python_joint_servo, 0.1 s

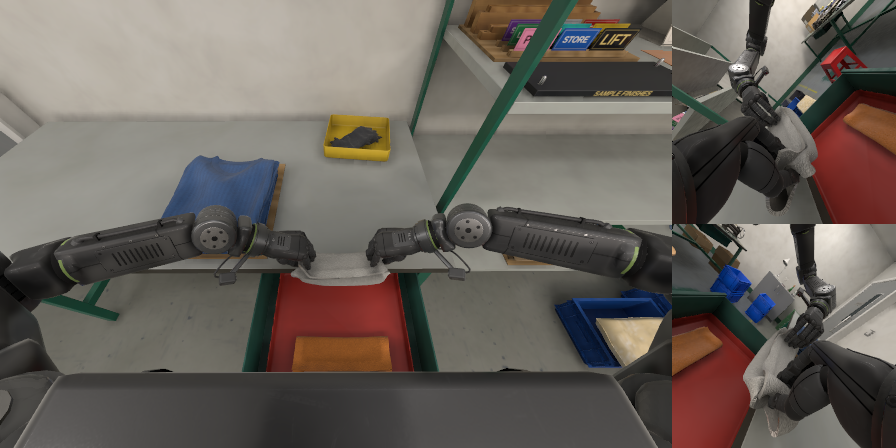R joints 70 66 -94 129 103 -32 -48, 351 -91 217, 7 28 -96, -2 96 28, 8, tips 12 23 104, 18 44 106, 4 43 108, -10 39 102, -24 40 92. L joints 58 62 -81 131 91 -35 -37, 345 67 217, 7 -28 -96, 1 96 -28, 6, tips 12 -24 104, 18 -43 106, 2 -42 107, -11 -39 103, -23 -40 92. Torso joints 662. Base. Head 0 54. Camera 126 0 684, 58 0 -82, 0 -100 0
right.servo_j([1.217, 1.157, -1.635, 2.260, 1.795, -0.551, -0.835])
right.gripper.move(0.008)
right.move_thumb(0.012, 0.023, 0.104)
right.move_index(0.018, 0.044, 0.106)
right.move_middle(0.004, 0.043, 0.108)
right.move_ring(-0.010, 0.039, 0.102)
right.move_little(-0.024, 0.040, 0.092)
left.servo_j([1.013, 1.090, -1.420, 2.290, 1.581, -0.616, -0.642])
left.gripper.move(0.006)
left.move_thumb(0.012, -0.024, 0.104)
left.move_index(0.018, -0.043, 0.106)
left.move_middle(0.002, -0.042, 0.107)
left.move_ring(-0.011, -0.039, 0.103)
left.move_little(-0.023, -0.040, 0.092)
torso.move(0.662)
base.move(0.000, 0.000, 0.000)
head.move(-0.002, 0.951)

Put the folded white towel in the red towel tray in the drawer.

right.servo_j([1.176, 1.202, -1.676, 2.346, 1.675, -0.501, -0.770])
right.gripper.move(0.000)
right.move_thumb(0.017, 0.060, 0.088)
right.move_index(0.015, 0.020, 0.094)
right.move_middle(0.005, 0.029, 0.100)
right.move_ring(-0.009, 0.034, 0.100)
right.move_little(-0.023, 0.040, 0.092)
left.servo_j([0.958, 1.130, -1.453, 2.374, 1.453, -0.574, -0.567])
left.gripper.move(0.000)
left.move_thumb(0.016, -0.057, 0.089)
left.move_index(0.015, -0.021, 0.094)
left.move_middle(0.005, -0.028, 0.099)
left.move_ring(-0.010, -0.039, 0.102)
left.move_little(-0.024, -0.040, 0.092)
